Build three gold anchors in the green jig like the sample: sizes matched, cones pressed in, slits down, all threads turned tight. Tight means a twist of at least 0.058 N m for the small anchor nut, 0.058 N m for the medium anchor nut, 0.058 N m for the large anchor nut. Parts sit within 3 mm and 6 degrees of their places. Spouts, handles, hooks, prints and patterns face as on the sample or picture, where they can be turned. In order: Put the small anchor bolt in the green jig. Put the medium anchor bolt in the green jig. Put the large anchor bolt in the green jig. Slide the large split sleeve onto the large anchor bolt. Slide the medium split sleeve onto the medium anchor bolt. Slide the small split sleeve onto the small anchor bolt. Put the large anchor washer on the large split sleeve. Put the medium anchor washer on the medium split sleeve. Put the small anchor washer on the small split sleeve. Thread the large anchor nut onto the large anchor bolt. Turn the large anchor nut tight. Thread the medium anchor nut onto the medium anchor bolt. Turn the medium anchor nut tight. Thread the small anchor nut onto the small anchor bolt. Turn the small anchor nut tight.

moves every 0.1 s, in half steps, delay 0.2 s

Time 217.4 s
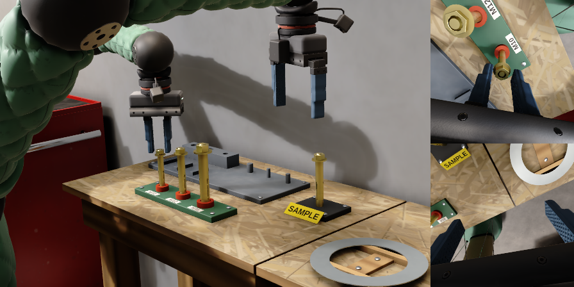C515 R535567550500600500544500410110e462508446 L467604629500600500400500490026e413545742

L498498501498390501500
L498496501500388500500e488458489
L496498501500388500500
L496498501500388500500e488456485
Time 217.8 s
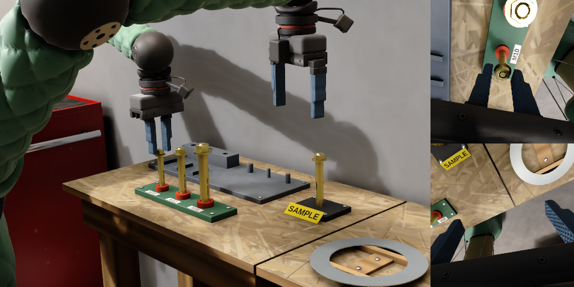C515 R535567550500600500544500410110e462508446 L467604628500600500438500422026e410536740

L496498501500390500500
L498496501500388500500e488456483
L498496501499386498500
L496496501499390498500e486454477
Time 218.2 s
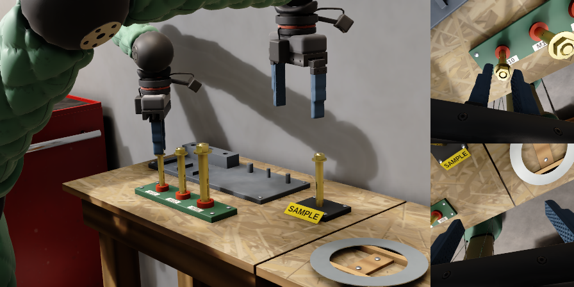C515 R535567550500600500544500410110e462508446 L467604628500600500514500401026e406526736

L496498501500390500500
L498498501500388500500e489450470
L498498501500386500500
L498496501499394498500e487450469
